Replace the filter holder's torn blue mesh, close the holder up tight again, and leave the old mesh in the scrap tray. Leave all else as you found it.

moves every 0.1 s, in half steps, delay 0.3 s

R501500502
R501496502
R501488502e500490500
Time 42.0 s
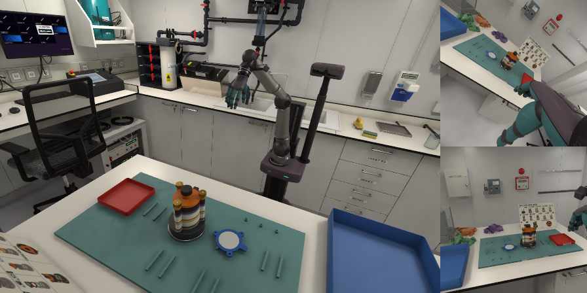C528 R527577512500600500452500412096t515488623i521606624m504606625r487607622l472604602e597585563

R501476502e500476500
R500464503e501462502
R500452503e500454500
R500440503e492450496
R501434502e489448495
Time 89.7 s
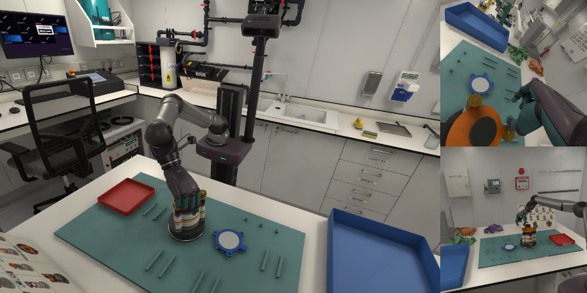C528 R482619374500600499572500431016t514528623i515574625m506544574r490540566l478539560e450573479

R474502476t493489501
R490500467t491492500e514528465
R507500463t490499500
R524498472t489506499
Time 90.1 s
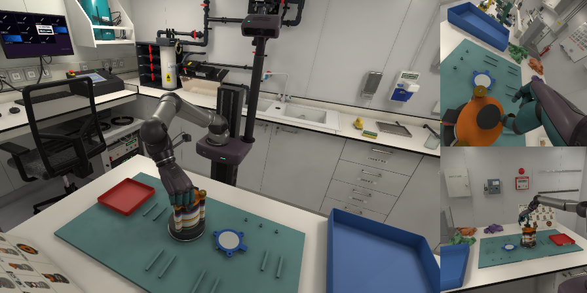C528 R477619376500600500572500430023t526521624i515574625m506544574r490540566l478539560e448573481

R536498482t491511499
R540496500t496514499
R536496516t502515500
R522496530t507512500
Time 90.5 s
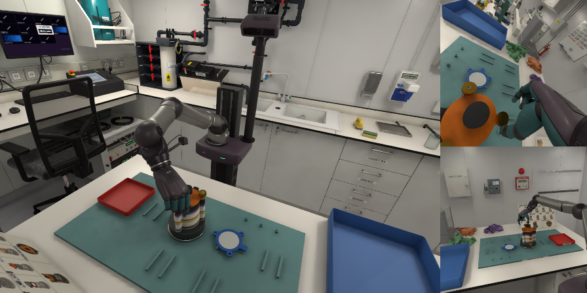C528 R476619371500600500571500430038t515506625i515574625m506544574r490540566l478539560e451577476

R507498540t510508501
R485500540t509501501
R470500535t507497501
R463500520t504493501
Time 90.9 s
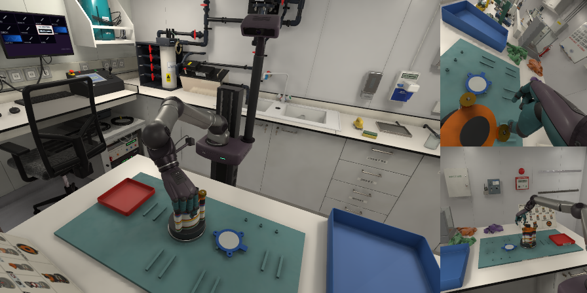C528 R482619371500600499572500431020t508524623i515574625m506544574r490540566l478539560e452575476

R458502507t501489502
R462502489t497486502
R470502477500502500500t493485502
R485502467t490487501
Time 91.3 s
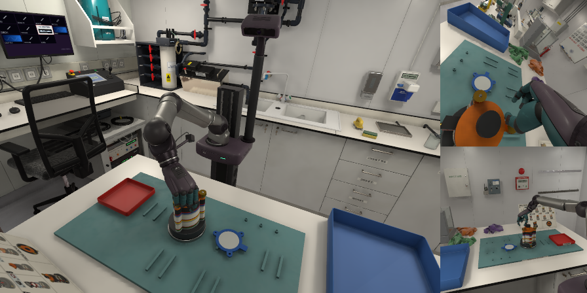C528 R480619376500600499572500430013t520531623i515574625m506544574r490540566l478539560e448572481

R501502463t488492501
R522500468t487502500
R537498480t487509499
R540498500t491513499
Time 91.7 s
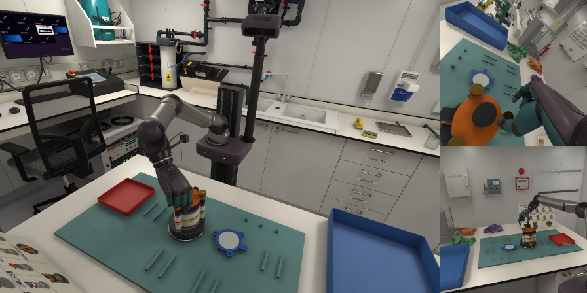C528 R475619374500600500571500430033t526511625i515574625m506544574r490540566l478539560e449575479

R536498516t498515499
R522498530t505514500
R506498538t509510500
R489498538t512504501
